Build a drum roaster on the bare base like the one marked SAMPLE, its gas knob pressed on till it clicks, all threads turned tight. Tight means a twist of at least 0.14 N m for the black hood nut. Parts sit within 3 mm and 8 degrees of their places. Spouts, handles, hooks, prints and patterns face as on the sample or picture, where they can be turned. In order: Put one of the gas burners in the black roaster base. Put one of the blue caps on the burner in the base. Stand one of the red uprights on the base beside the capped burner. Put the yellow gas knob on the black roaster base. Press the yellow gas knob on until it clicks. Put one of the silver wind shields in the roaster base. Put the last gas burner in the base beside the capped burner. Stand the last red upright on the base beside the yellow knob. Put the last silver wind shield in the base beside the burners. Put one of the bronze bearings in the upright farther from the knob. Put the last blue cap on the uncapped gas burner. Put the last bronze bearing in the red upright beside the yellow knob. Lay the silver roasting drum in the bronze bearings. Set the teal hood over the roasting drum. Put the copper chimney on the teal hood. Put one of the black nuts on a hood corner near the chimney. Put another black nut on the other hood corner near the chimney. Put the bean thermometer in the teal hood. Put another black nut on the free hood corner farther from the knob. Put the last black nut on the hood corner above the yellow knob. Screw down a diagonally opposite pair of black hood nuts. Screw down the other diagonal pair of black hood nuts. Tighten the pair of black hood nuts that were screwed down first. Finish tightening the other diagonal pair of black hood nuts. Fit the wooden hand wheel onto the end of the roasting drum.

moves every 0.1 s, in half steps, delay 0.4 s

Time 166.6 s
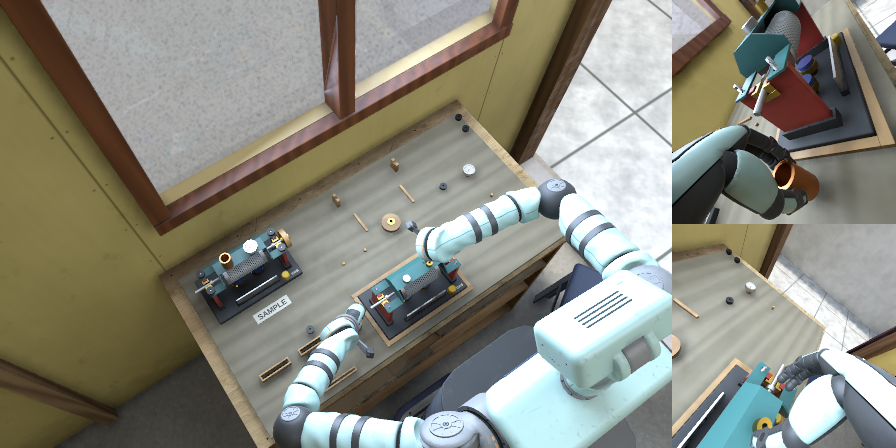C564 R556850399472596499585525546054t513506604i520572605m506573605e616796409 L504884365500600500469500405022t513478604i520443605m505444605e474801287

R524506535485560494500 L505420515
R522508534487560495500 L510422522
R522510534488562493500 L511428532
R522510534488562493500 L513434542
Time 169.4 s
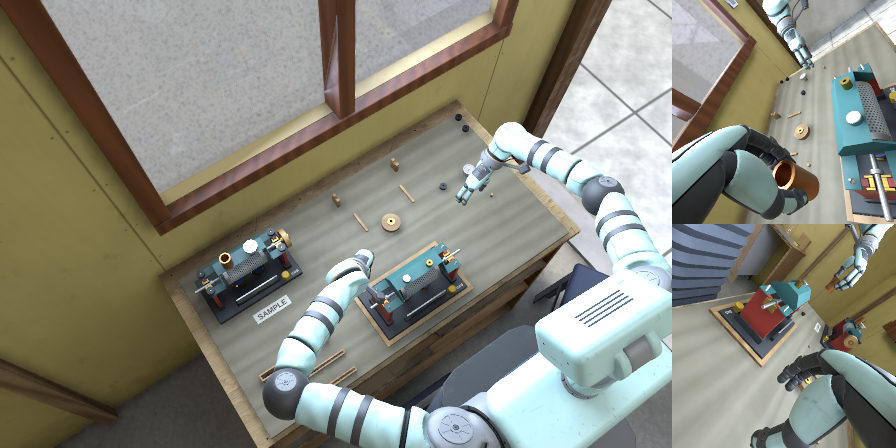C564 R586867451500600499418499442054t513506604i520572605m506573605e644800412 L509843385500600500470500405022t513478604i520443605m505445605e471777299

hold
hold
hold
R500496496 L499496497
hold
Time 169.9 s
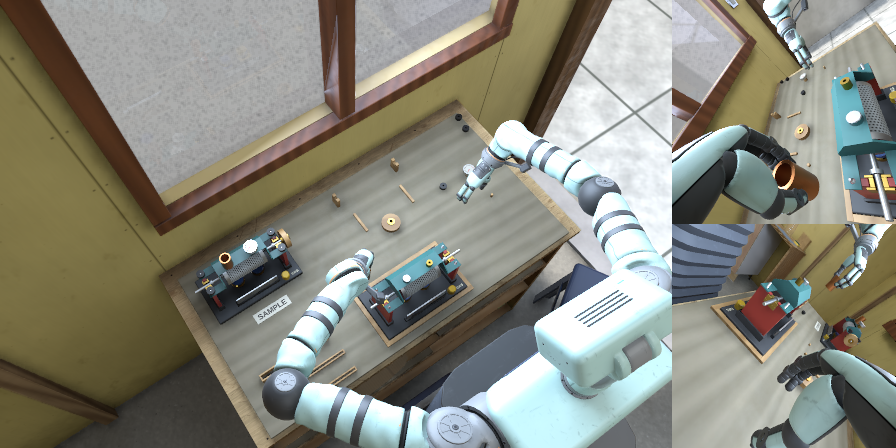C564 R587867452500600499419499442054t513506604i520572605m506573605e642800412 L509843385500600500470500405022t513478604i520443605m505445605e471777299

R500496496
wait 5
Re502500504 Le499498502
L502496497
R501496498e509508505 Le497506501
R501492498e510510506 Le497508501
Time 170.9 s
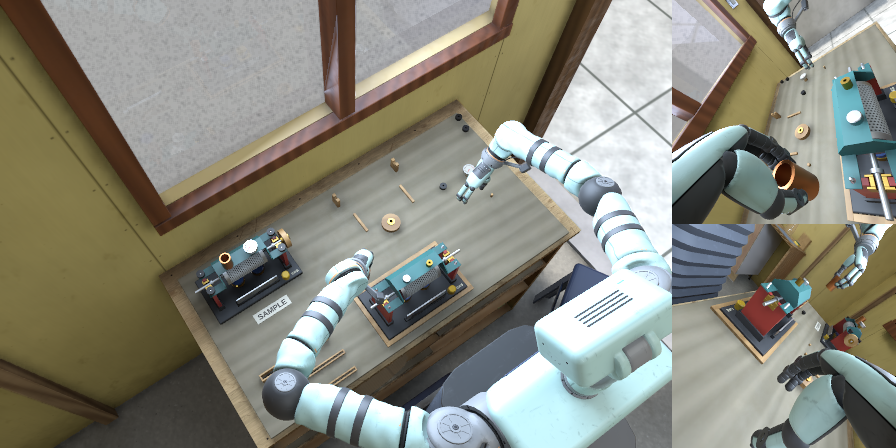C564 R586867452500600499419499442054t513506604i520572605m506573605e643800412 L509843385500600500470500405022t513478604i520443605m505445605e471777299

Re510514506 Le497512501
R501492498e510510506 Le497508501
Re510514506 L501494498e497510501
Re511514509 Le496512500
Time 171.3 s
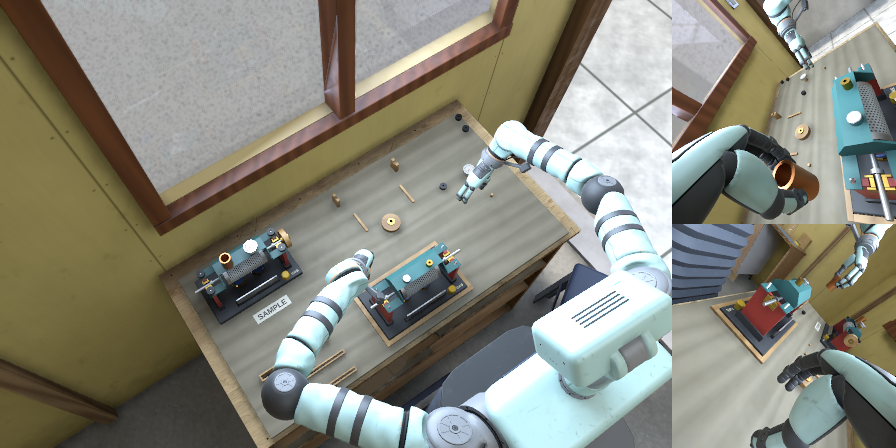C564 R586868452500600499419500442054t513506604i520572605m506573605e644800413 L509843385500600500470500405022t513478604i520443605m505445605e471777299

Re511516509 Le496512500
R501494498e511518509 Le496514500
Re511518509 Le496516500
Re513518510 Le496516500
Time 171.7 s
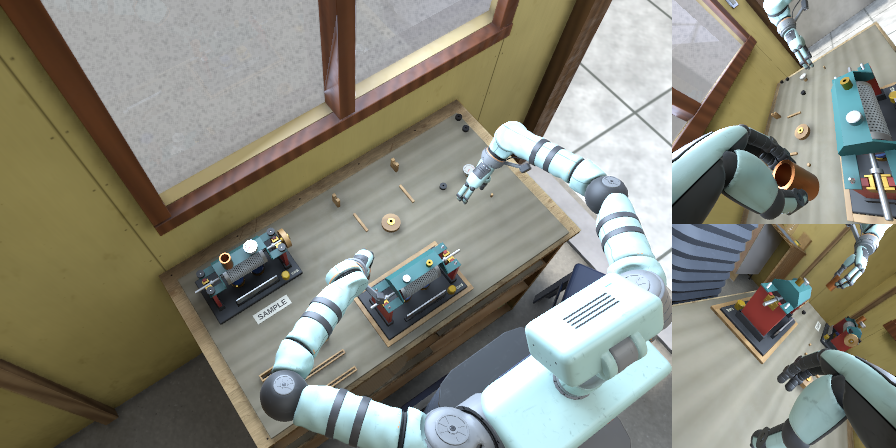C564 R586867452500600500419500442054t513506604i520572605m506573605e648803414 L509843385500600500470500405022t513478604i520443605m505445605e470780299

Re513518510 Le495516501
Re513520510 Le493520500
Re510520511 L499494497e493520500
Re510522511 Le495522501
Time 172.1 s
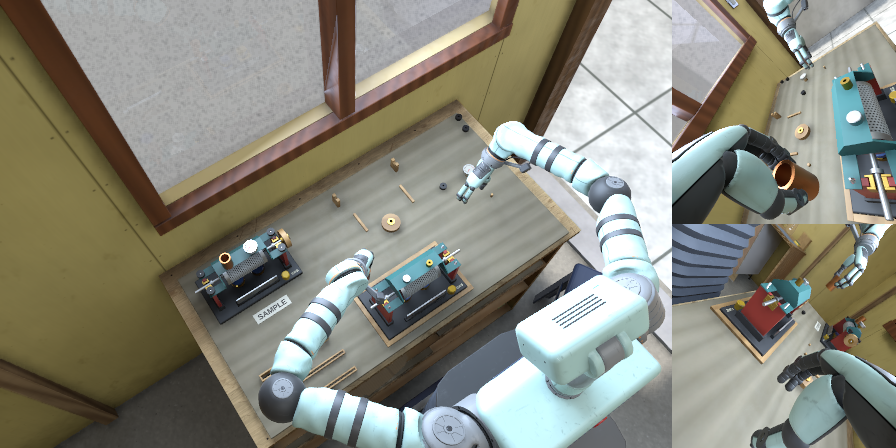C564 R586867452500600500419500442054t513506604i520572605m506573605e651807416 L509843385500600500470500405022t513478604i520443605m505445605e469783299

Re510522511 Le495522501
Re508524509 Le494524503
R499494497500500500500e508522509 Le494522503
R499494497e506522510 Le495522504
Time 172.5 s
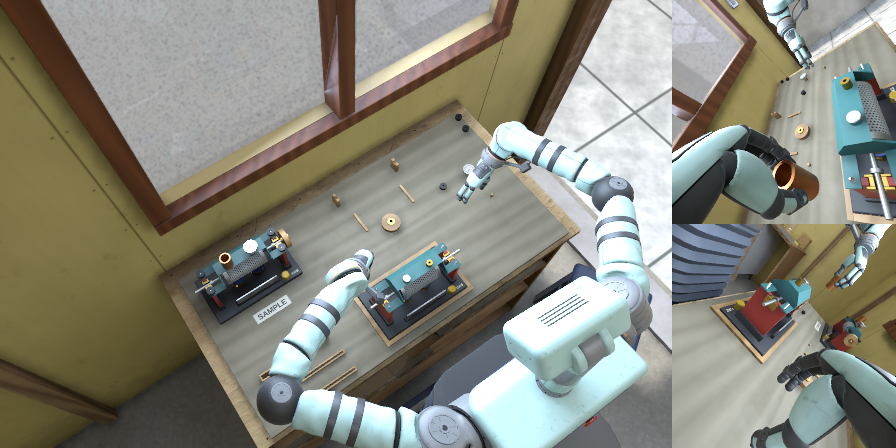C564 R586867452500600500419500442054t513506604i520572605m506573605e655811418 L509843385500600500470500405022t513478604i520443605m505445605e468787298

Re506524510 L502496497e495524504
Re506524510 Le495526504
Re506526510 Le494528506
Re503526511 Le494528506
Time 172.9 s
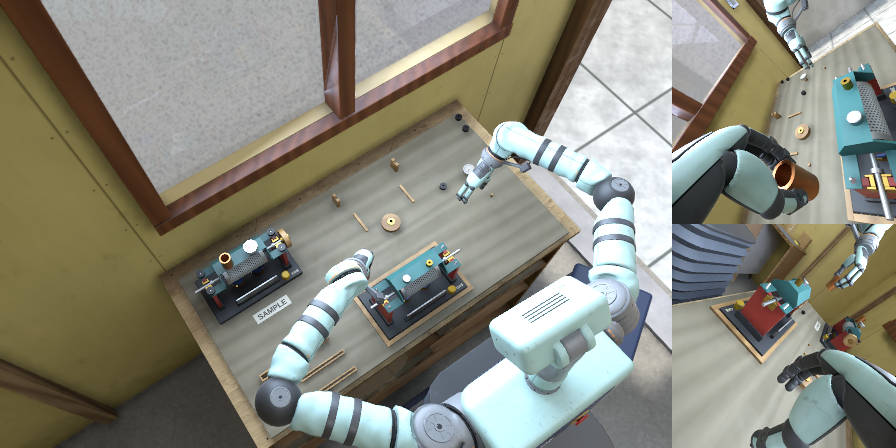C564 R586867452500600500419500442054t513506604i520572605m506573605e658815421 L509843385500600500470500405022t513478604i520443605m505445605e466791298

R502496497e503526511 Le494530506
Re503526511 Le493530508
Re500528512 Le493532508
Re498528511 Le494532510
